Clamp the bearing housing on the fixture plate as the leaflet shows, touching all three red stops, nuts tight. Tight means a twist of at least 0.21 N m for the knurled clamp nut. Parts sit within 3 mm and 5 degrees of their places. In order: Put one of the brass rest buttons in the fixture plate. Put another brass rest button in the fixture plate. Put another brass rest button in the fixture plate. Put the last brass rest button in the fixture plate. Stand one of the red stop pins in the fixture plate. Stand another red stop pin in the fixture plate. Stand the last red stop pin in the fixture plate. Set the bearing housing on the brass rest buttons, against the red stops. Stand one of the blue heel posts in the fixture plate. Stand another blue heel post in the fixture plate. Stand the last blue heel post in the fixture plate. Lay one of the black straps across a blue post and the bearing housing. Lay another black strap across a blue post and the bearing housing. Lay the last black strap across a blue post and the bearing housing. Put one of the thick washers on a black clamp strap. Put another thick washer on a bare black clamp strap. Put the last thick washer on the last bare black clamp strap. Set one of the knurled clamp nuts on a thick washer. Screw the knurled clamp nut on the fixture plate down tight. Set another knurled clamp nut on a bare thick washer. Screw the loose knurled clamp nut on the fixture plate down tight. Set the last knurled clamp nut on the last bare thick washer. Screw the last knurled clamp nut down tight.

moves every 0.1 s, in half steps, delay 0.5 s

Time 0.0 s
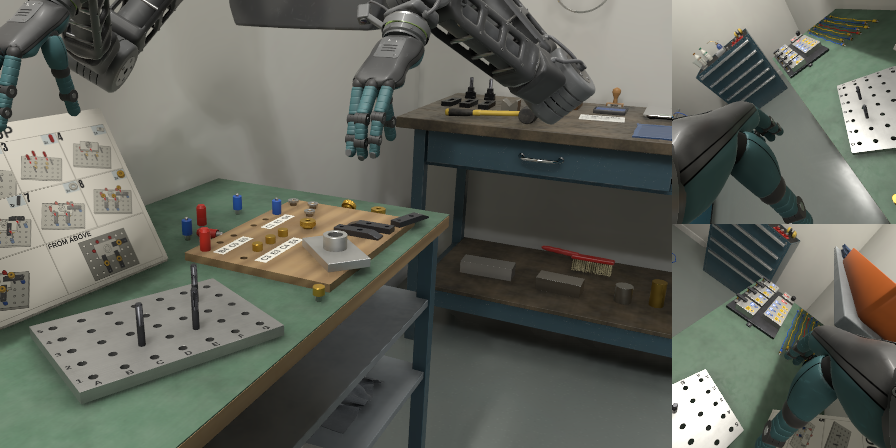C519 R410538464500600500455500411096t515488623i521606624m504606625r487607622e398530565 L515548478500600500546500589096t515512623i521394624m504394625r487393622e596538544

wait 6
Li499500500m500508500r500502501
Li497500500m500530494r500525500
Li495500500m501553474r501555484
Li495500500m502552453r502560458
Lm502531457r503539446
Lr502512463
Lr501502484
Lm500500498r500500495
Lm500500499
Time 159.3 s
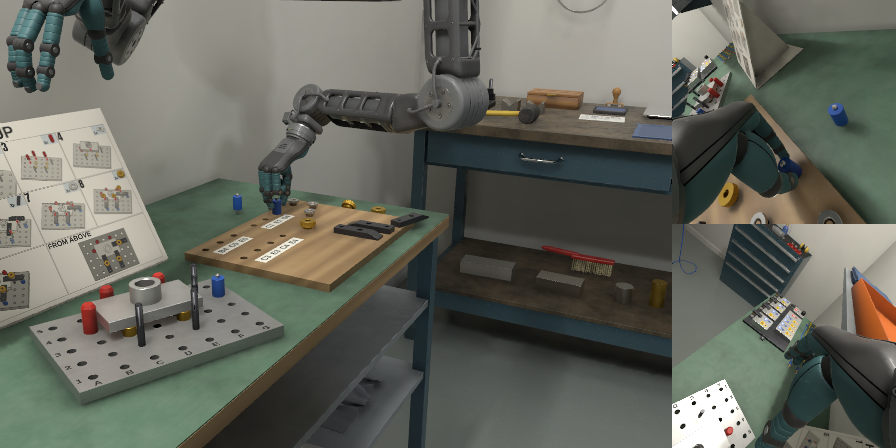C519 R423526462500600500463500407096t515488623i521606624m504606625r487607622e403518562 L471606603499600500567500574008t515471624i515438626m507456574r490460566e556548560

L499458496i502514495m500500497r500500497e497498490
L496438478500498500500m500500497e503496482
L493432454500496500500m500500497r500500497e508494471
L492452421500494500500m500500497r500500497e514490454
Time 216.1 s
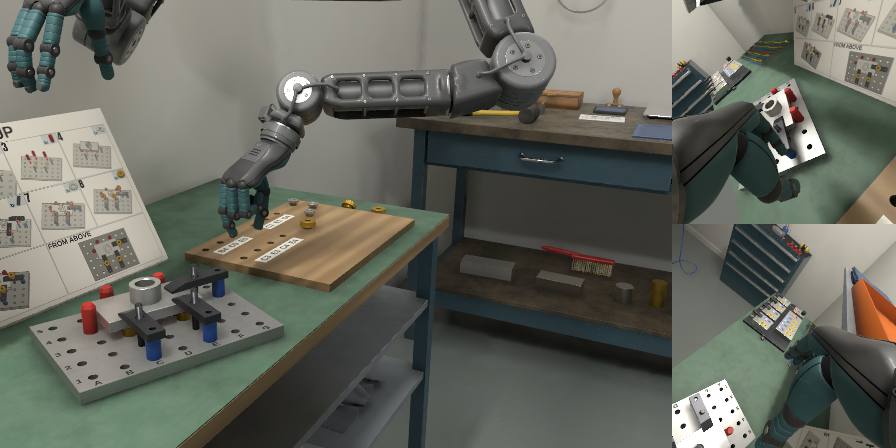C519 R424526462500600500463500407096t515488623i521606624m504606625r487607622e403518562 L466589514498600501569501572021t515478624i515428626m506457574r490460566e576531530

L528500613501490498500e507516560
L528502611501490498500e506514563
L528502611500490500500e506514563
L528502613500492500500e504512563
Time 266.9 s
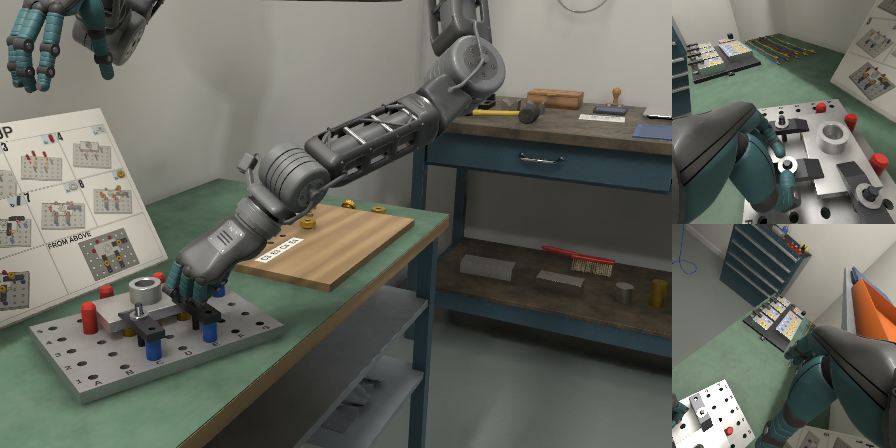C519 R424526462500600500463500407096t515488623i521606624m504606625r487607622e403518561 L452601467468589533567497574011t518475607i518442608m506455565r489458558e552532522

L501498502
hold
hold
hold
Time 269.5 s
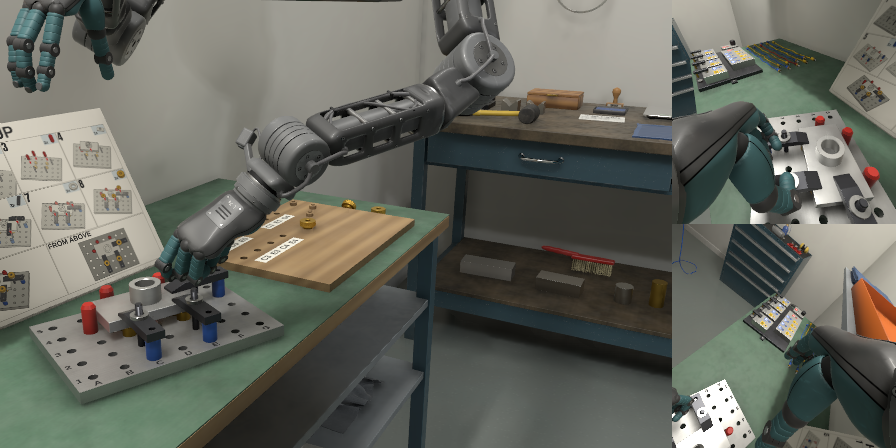C519 R424526462500600500463500407096t515488623i521606624m504606625r487607622e403518561 L452592467468589533567497574019t517477606i517429608m506456574r490460566e556531521

Lt500528508i506476506m501442537
Lt498518501i505487500m501457517
Lt498508499i504496499m501473502
Lt498503499m501488499
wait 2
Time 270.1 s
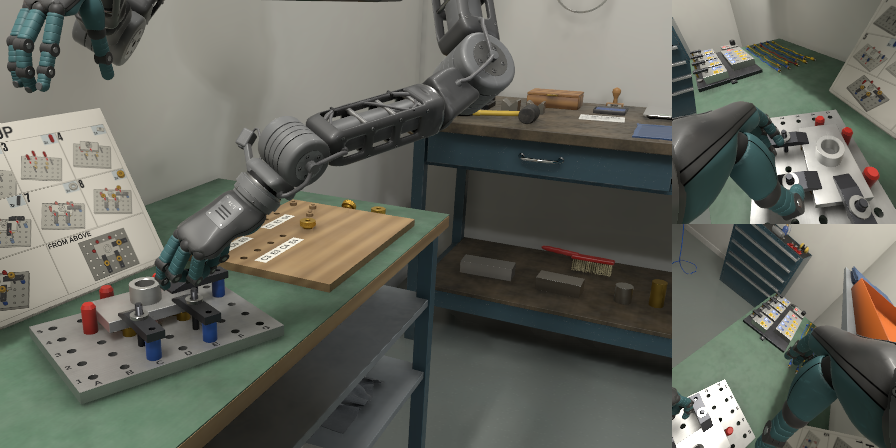C519 R424526462500600500463500407096t515488623i521606624m504606625r487607622e403518561 L452592467468589533567497574053t518494622i518407625m505445609r490460566e556531521

L509486504t500486501i500512501m500513500
L520474513502496499500t500485501m500513500
L533480542503486497500t500487501i500513500m500512500
L540496574505478494500i500511500m500512500
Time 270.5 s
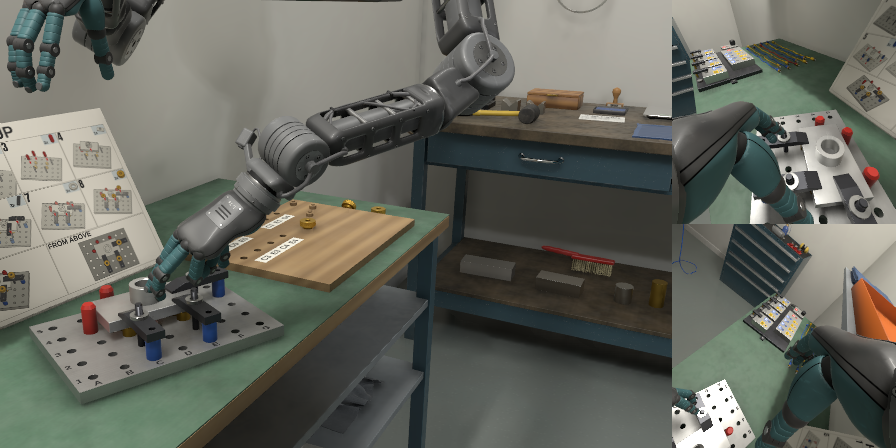C519 R424526462500600500463500407096t515488623i521606624m504606625r487607622e403518561 L452592467468589533567497574096t515512623i523394624m506396625r490460566e556531521

L545508597506472492500t500498499i500512500m500512500
L548510603506470492500t500498498i500512500m500512500
L547510603504470493500t500491499i500505500m500505500
L547510603504472493500t500489500i500505500m500505500
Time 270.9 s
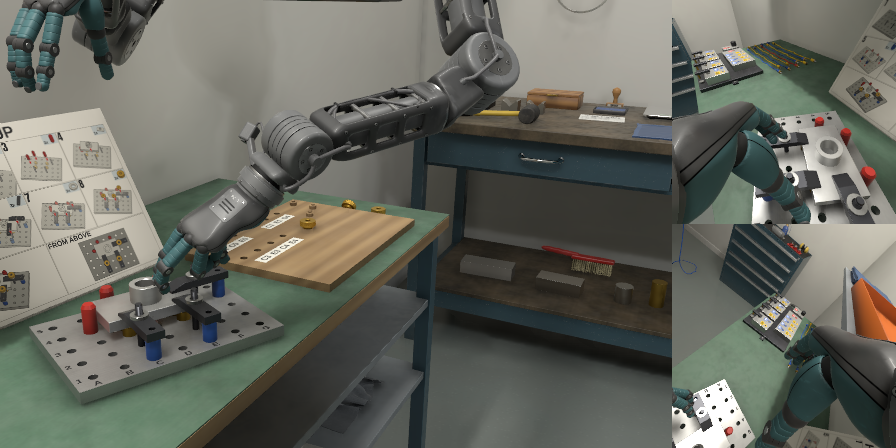C519 R423526462500600500463500407096t515488623i521606624m504606625r487607622e403518561 L454589468468589533566496575084t515503624i523404626m506404625r490460566e559531522

L547508603504472493500t500499500i500501500m500501500
L548508603504470491500t500498500i500505500m500505500r500500499
L547510603504470491500t500496500i500501500m500502500r500500501
L545510606503470489500t500495500m500501500e529500592
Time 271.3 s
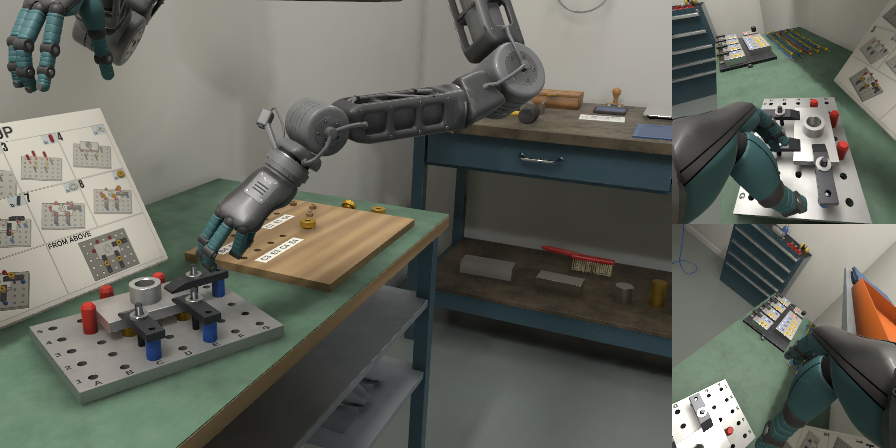C519 R424526462500600500463500407096t515488623i521606624m504606625r487607622e403518561 L465590488466589529548490587060t515495625i523420625m506419625r490460566e576537539

L547510605503472489500t500499500i501500500m499500500r500500501
L547508603503472489500t500496500i500503500m500502500r500500499
L545510606503472489500t499500500i500501500m500499500r500500499
L545510606503470489500t500498500i500499500m500499500e515480594
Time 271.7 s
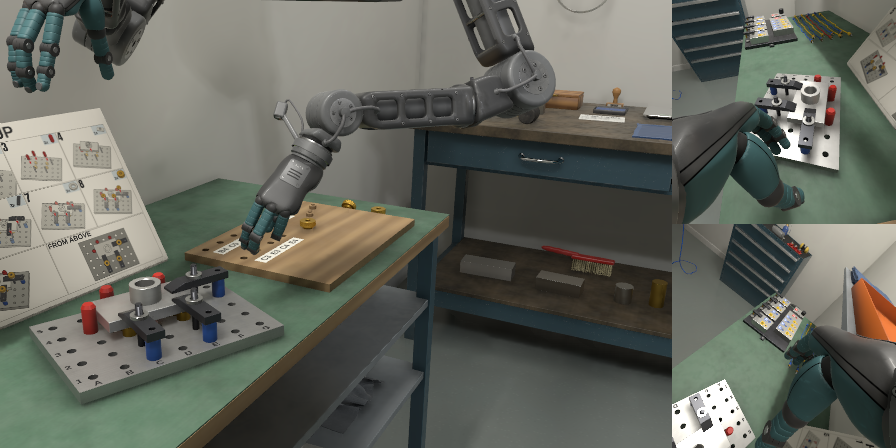C519 R424526462500600500463500407096t515488623i521606624m504606625r487607622e403518561 L474591506465591524530486594052t515489624i523422625m506422625r490460566e582539554

L547510603501470487500r500500501e515474587
L547508603501472487500i500499500
L547508603501472487500
L547508603501472487500
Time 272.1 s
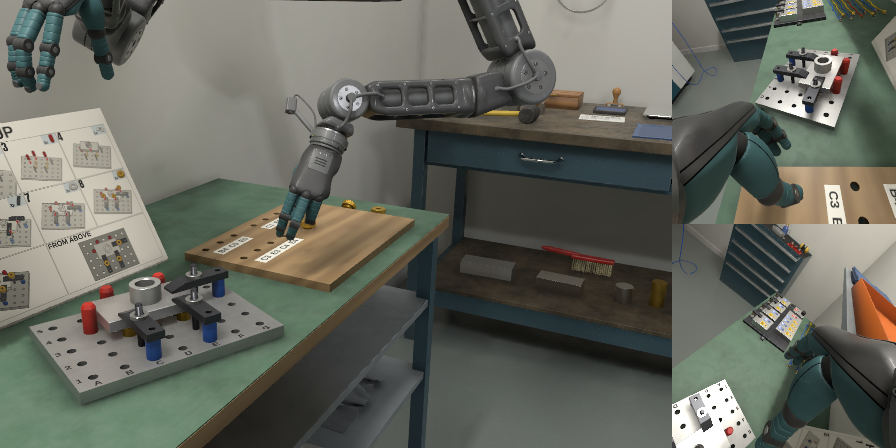C519 R424526462500600500463500407096t515488623i521606624m504606625r487607622e403518561 L484593527467592519508482598046t515485624i524424625m506424625r490460566e588538574

L545508604500472485500e504462572
L545508604500472485500e502462564
L547508603498472486500e499460561
L547508603498472486500e499462552
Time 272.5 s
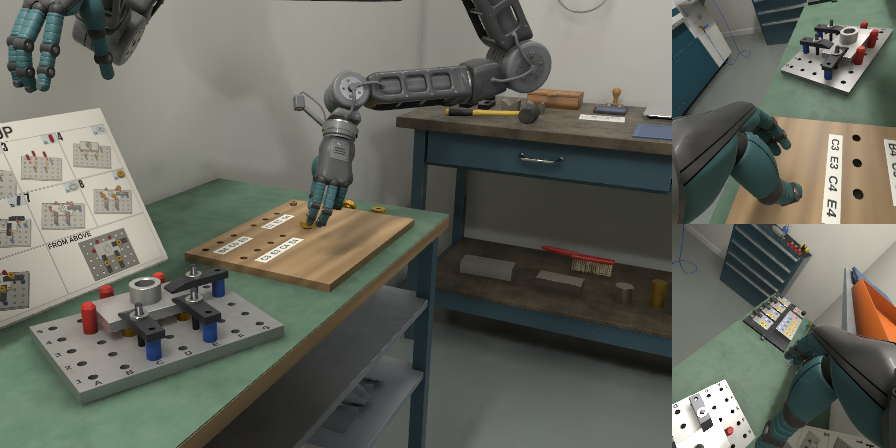C519 R424526462500600500463500407096t515488623i521606624m504606625r487607622e403518561 L494595549471595514485481597045t515483624i524423625m506423625r490460566e591533593

L547508603498472486500e500476529
L546508601498474486500e498484521
L547510599497474484500e496492516
L546508601499472484500e488490524
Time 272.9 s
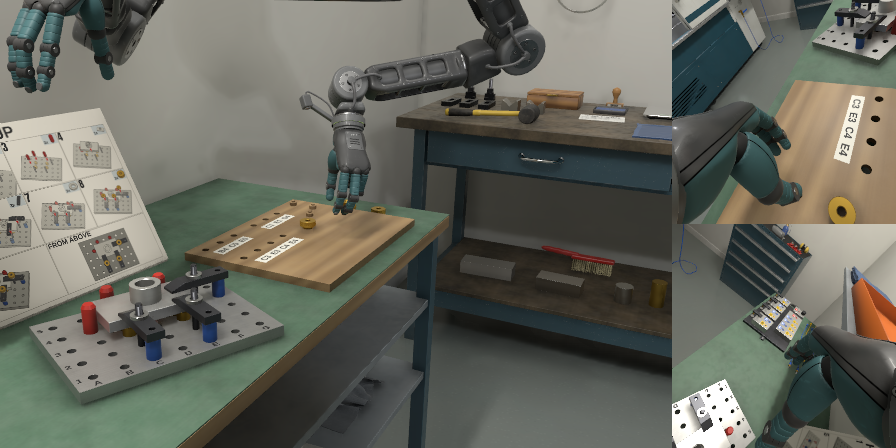C519 R423526462500600500463500407096t515488623i521606624m504606625r487607622e403518561 L504596570478597508463484592045t515483624i524423625m506423625r490460566e592524609

L544508594497474484500e482484532
L540512586498476486500
L528520561499484490500
L516526533500492494500
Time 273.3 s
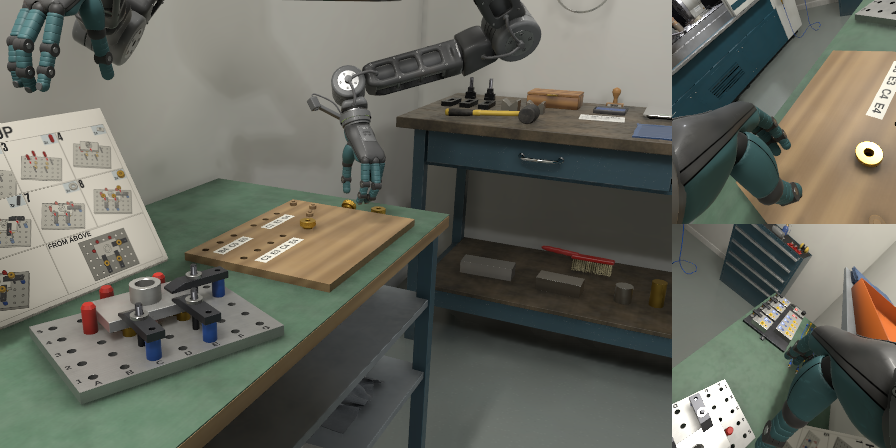C519 R423526462500600500463500407096t515488623i521606624m504606625r487607622e403518562 L514598591487599503444490582045t515483624i524423625m506423625r490460566e592518617

L505518509
hold
L500500500
hold
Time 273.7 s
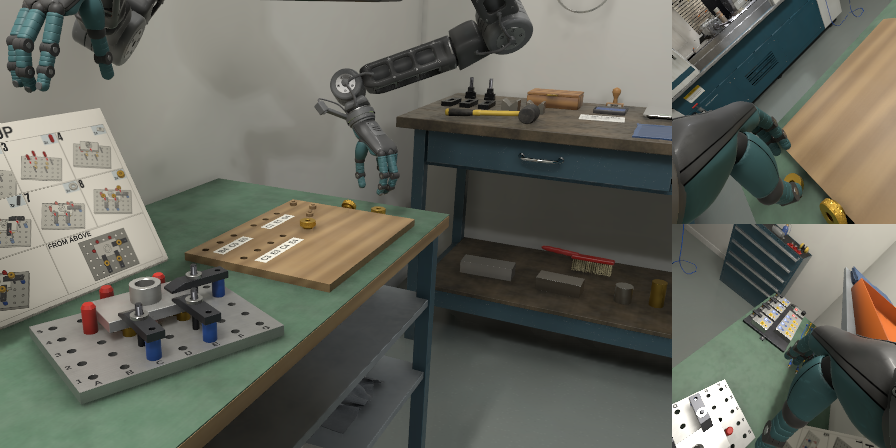C519 R424526462500600500463500407096t515488623i521606624m504606625r487607622e403518561 L523600611497600500429498570045t515483624i524423625m506423625r490460566e589515623

L500502500500498500500
L503512495
L503524489
L506538486
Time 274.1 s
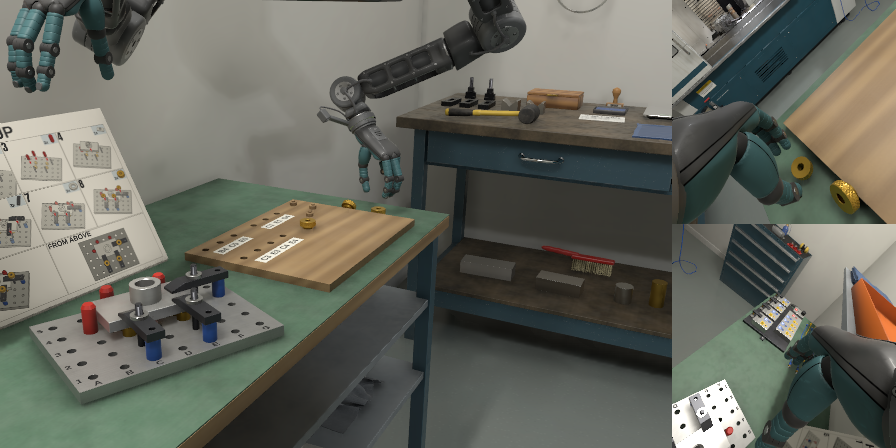C519 R424526462500600500463500407096t515488623i521606624m504606625r487607622e403518561 L525604615500600500426500568045t515483624i524423625m506423625r490460566e587515624

L505542488502498499500t500495500i500505500m500505500
L502536493
L499526498t500495500i500505500m500505500
L502514499t500496500i500505500m500505500
Lt500496500i500505500m500505500
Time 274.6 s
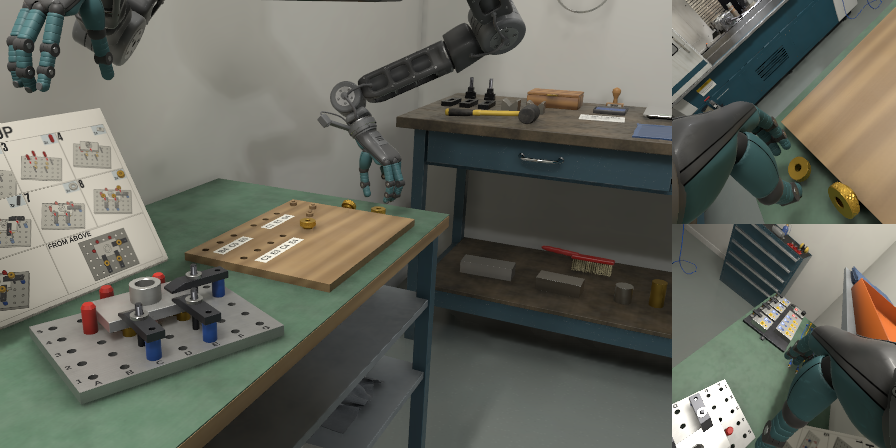C519 R424526462500600500463500407096t515488623i521606624m504606625r487607622e403518561 L526607614500600500426500567045t515483624i524423625m506423625r490460566e587516624

L500500500t500496500i500505500m500505500
Lt500495500i500505500m500505500
Lt499500500i500501500m500505500
Lm500505500
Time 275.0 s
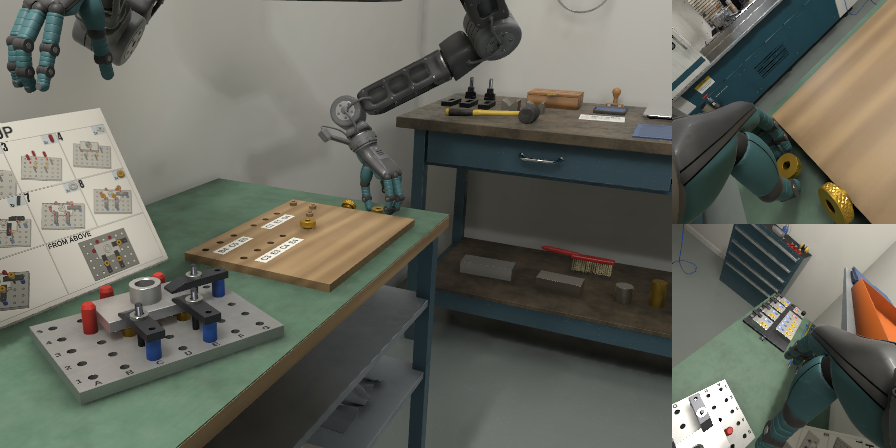C519 R423526462500600500463500407096t515488623i521606624m504606625r487607622e403518561 L526614613500600500425500567035t515478625i524429625m506428625r490460566e584519623

Lt500493498i500504499m500501499r500500499
Lt501486497i499506498m500502498r500500497
L500498500t501490498i500504499m500500499
L500480500t501491498i499505499m500503499r500500497
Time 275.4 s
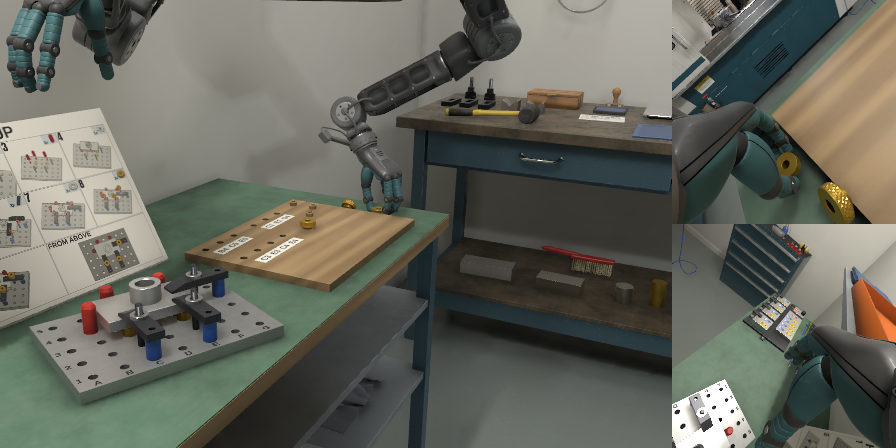C519 R424526462500600500463500407096t515488623i521606624m504606625r487607622e403518561 L526614612500600501425500567027t515476625i524433626m506434625r490460566e584519623

L497460497500502500500t501490498i499506499m500504499r500500497
L487436485500508500500i499507498m500505498r500500497
L474422466498514501500t502489498r500500497e522492491
L455430444498522501500t502488497i499508498m500506498r500500497
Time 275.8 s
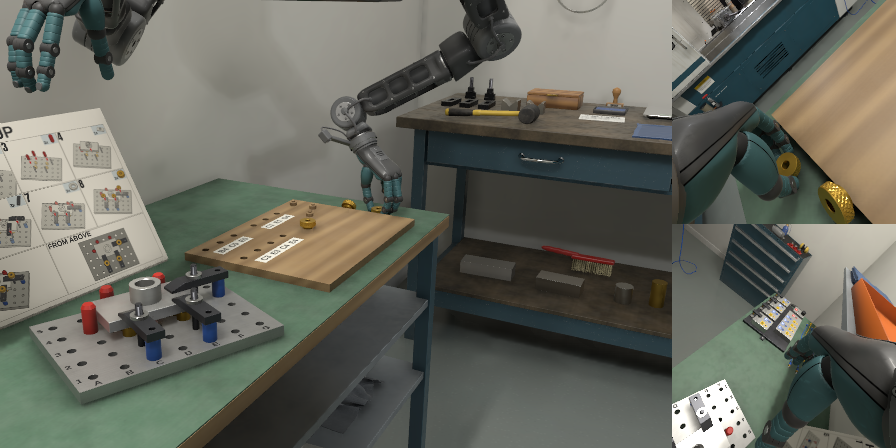C519 R424526462500600500463500407096t515488623i521606624m504606625r487607622e403518561 L526614613500600501425500567025t515474624i524434625m506434625r490460565e584519623

L443450425500528500500t502486496
L434462415500532500500t502485496r500499497
L431466412500532500500i499508498
L431468414500532500500m500506498
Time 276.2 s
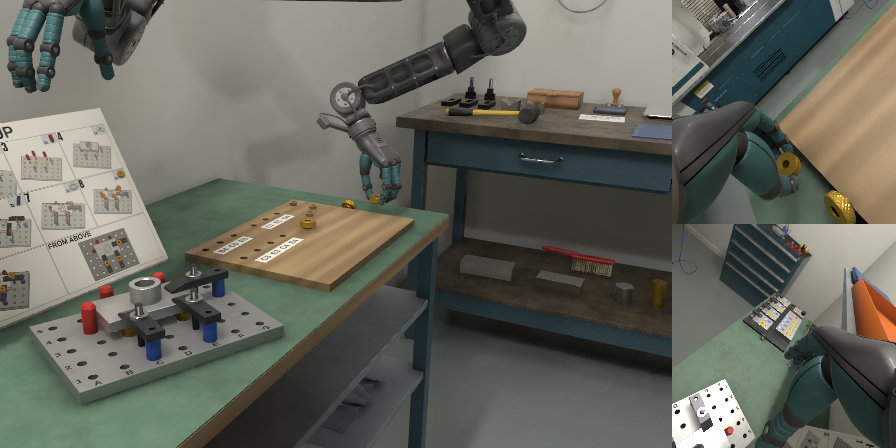C519 R424526462500600500463500407096t515488623i521606624m504606625r487607622e403518561 L524602609500600501429499570025t515474624i524434625m506435625r490460561e588516623

L433468413500532500500i498509498r500499499e475544464
L433468413500532500500e471546458
L433468413500530500500
L436468416498530501500
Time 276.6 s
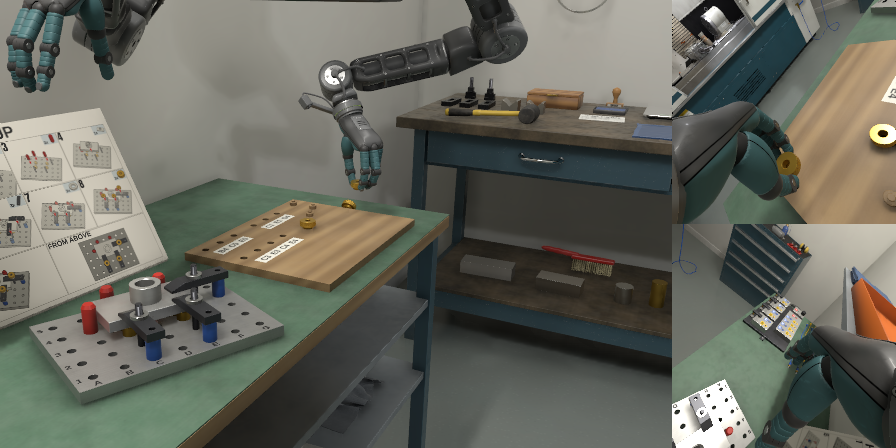C519 R424526462500600500463500407096t515488623i521606624m504606625r487607622e403518561 L513593595500600501443500582024t515474624i524434626m506435625r490459558e587520619

L443470425498528501500
L456478442500520500500
L470486461501514502500
L484492482
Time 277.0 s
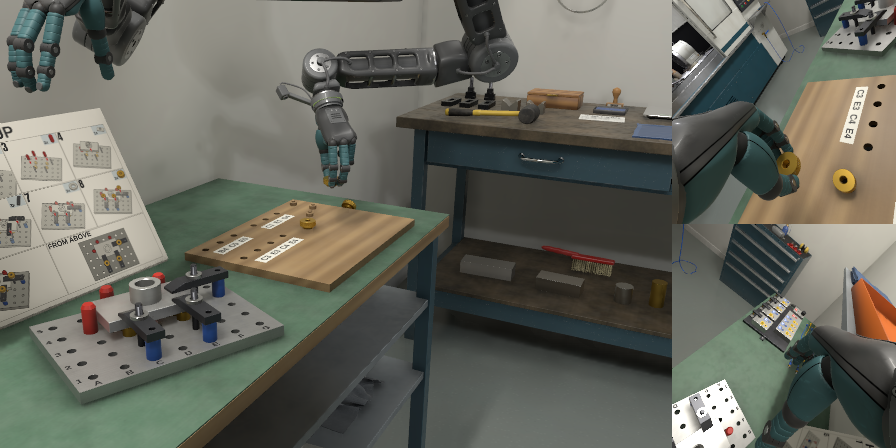C519 R424526462500600500463500407096t515488623i521606624m504606625r487607622e403518561 L497586575501600501466499594024t516474624i523433626m506435625r490458556e579532611

L496496493
L500500500500500500500
hold
hold
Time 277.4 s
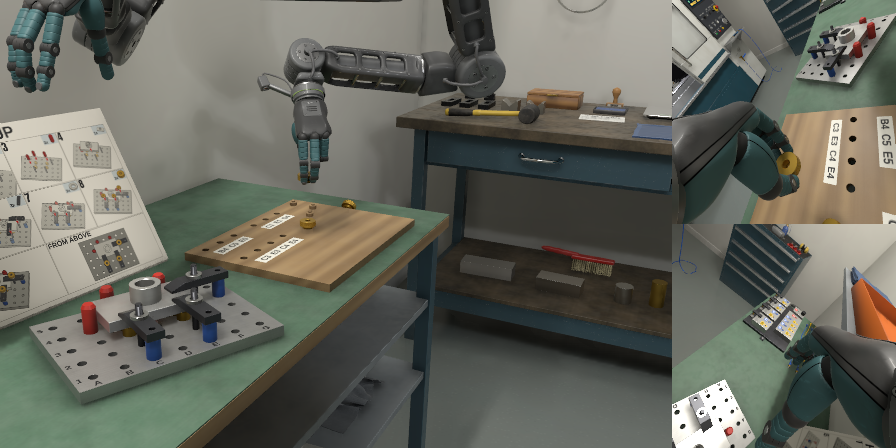C519 R423526462500600500463500407096t515488623i521606624m504606625r487607622e403518561 L488581563501600501480500598024t516474624i523433626m506435625r490458556e574537606

hold
B504500502
B515499508
B530497517
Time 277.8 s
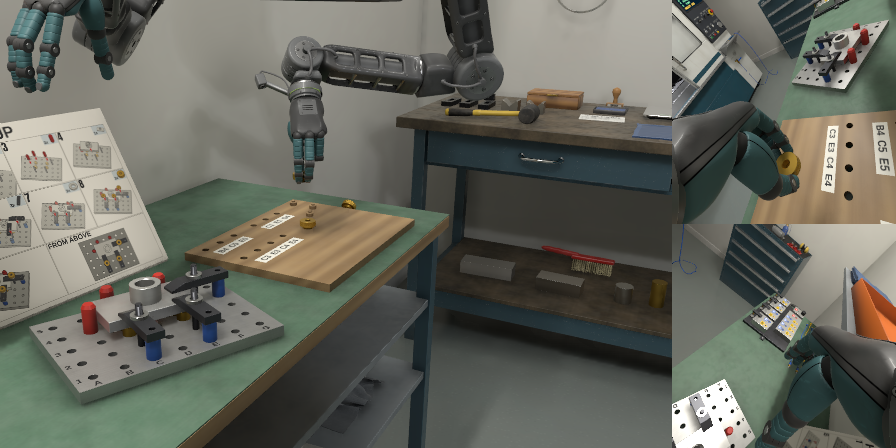C519 R423526462500600500463500407096t515488623i521606624m504606625r487607622e403518561 L487581561500600500483500598024t516474624i523433626m506435625r490458556e573538604

Lt500486497i499509497r500499499 B544496525
B554494531
B559492533
B557491532
B549492528
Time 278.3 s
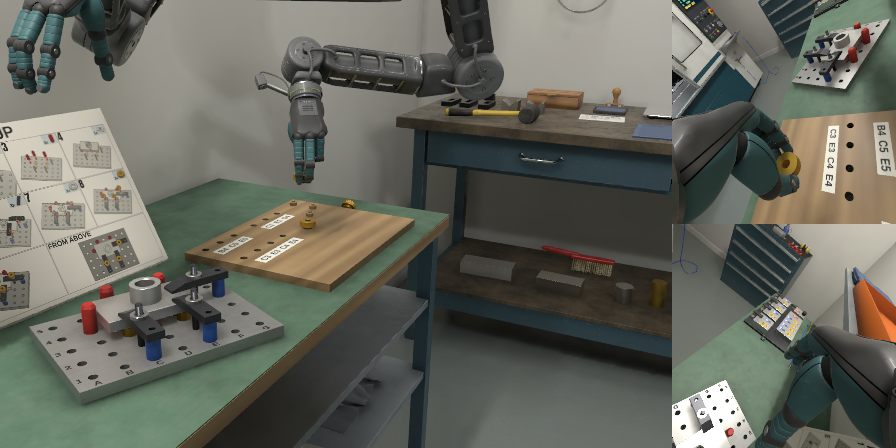C519 R424526460500600500463500407096t515488623i521606624m504606625r487607622e403518559 L487581560500600501482499598024t516474624i523433626m506435625r490458556e572538603

B537493522
B522495514
hold
hold
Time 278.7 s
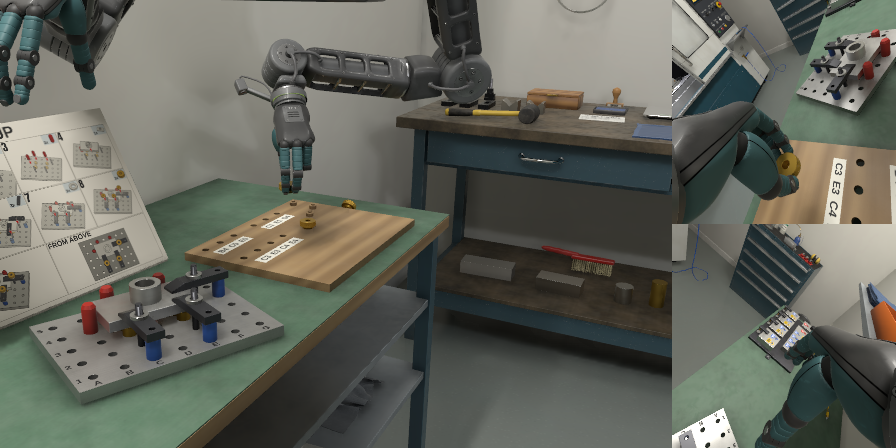C519 R426526435500600500471500404096t515488623i521606624m504606625r487607622e397518533 L480581540500600500474500596024t514474624i524434625m506435625r490457555e562538591

Lt502485496i499508498
hold
hold
hold
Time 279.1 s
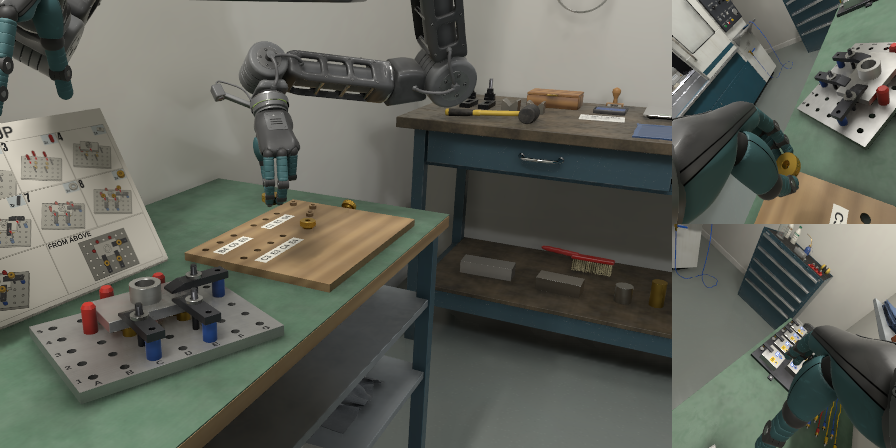C519 R428526416500600500478500403096t515488623i521606624m504606625r487607622e393518512 L475581524500600500467500594024t514474624i524434625m506435625r490457555e554538581

hold
hold
L495486491500502500500
L487474479500504500500
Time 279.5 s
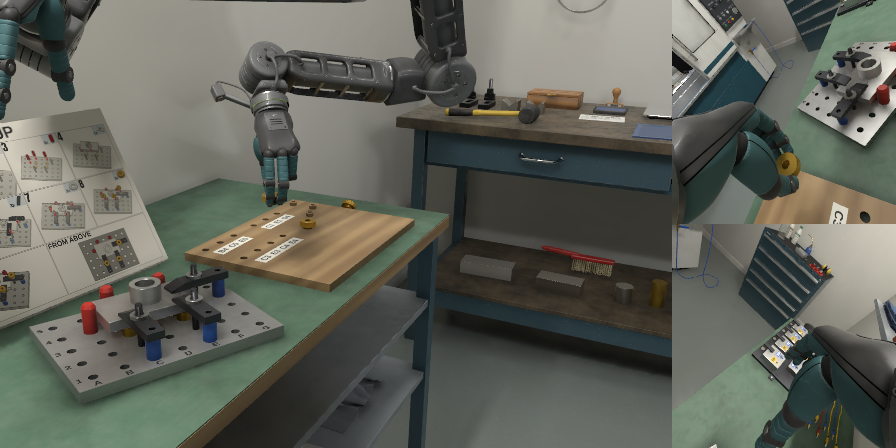C519 R429526417500600500478500403096t515488623i521606624m504606625r487607622e393518512 L476581525500600500467499594024t515474624i524434625m506435625r490457555e554538581

L472482453500508500500
L461502428500514500500
L453512411500520500500
L450516407500522500500e455532433
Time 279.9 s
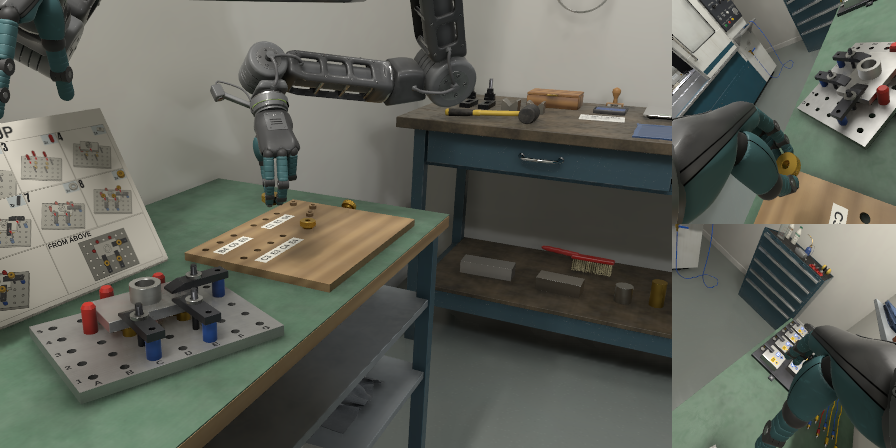C519 R429526417500600500478500403096t515488623i521606624m504606625r487607622e393518512 L476581525500600500467500594024t515474624i524434625m506435625r490457555e554538581

L448518406500520500500e457528427
L448518404500520500500t503485497e465526410
L448516404500520500500e471520399
L450516403498520502500e478514388
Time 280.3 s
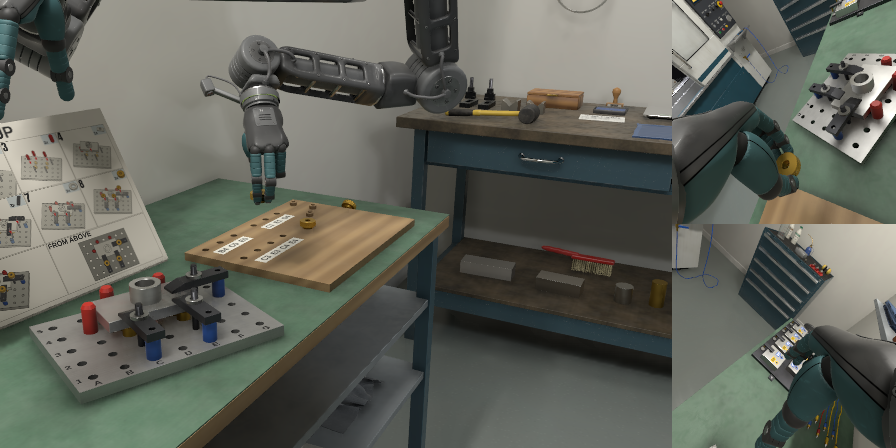C519 R429526417500600500478500403096t515488623i521606624m504606625r487607622e393518512 L469579514500600501475499597024t515474624i524434625m506435625r490457555e545543574

L450518405500520502500e479506392
L450518405500522500500e472500407
L448516406500522500500e462494422
L448516408500520502500e461488430
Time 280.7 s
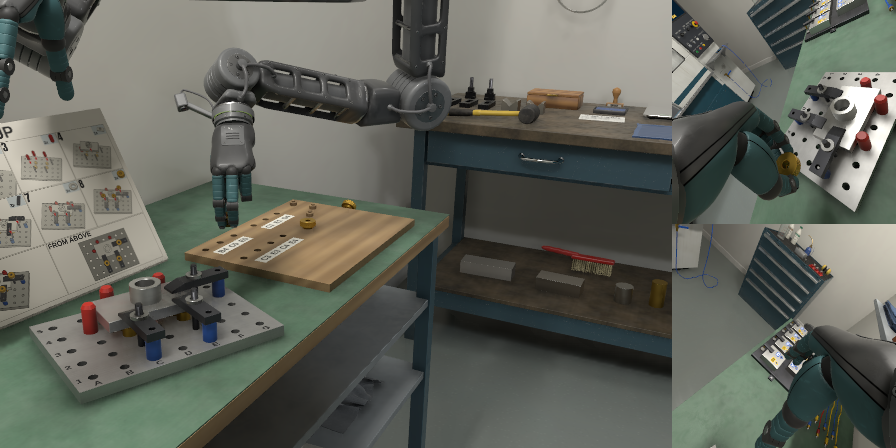C519 R429526417500600500478500403096t515488623i521606624m504606625r487607622e393518512 L460582497501600501488499599024t515474624i524434625m506435625r490457555e539547561

L453518413500518502500e462486434
L458520423500518502500
L471524447498512500500
L487526473498506500500t500485496
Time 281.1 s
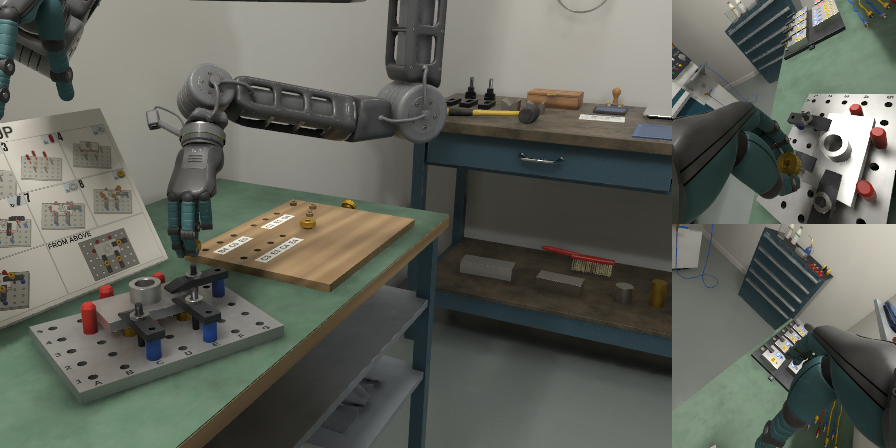C519 R429526417500600500478500403096t515488623i521606624m504606625r487607622e393518512 L449586477501600500504500600024t516474625i524434625m506435625r490457555e533549539

L495520493
hold
hold
hold
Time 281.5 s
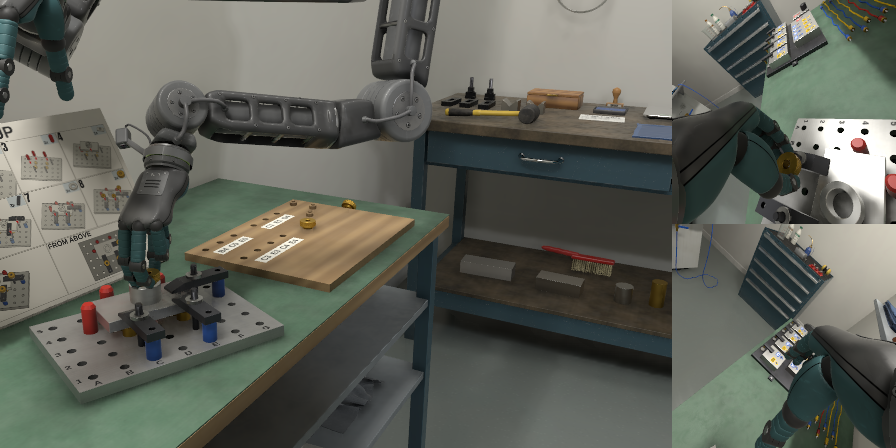C519 R429526417500600500478500403096t515488623i521606624m504606625r487607622e393518512 L438589459501600500518499598024t516474625i524434625m506435625r490457555e525546525

hold
hold
L502500500500502502500
L508500497501502506500
